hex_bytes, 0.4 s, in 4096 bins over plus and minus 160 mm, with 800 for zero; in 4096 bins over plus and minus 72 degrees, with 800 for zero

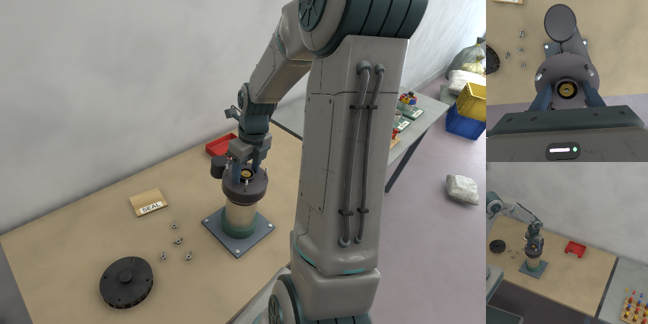R 60 520 558, 0 100 0, 72 1 69, 60. Base. Camera 1529, 7 65 76, 100 -10 0

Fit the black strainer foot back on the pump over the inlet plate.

80A8036E6800800800739800800800
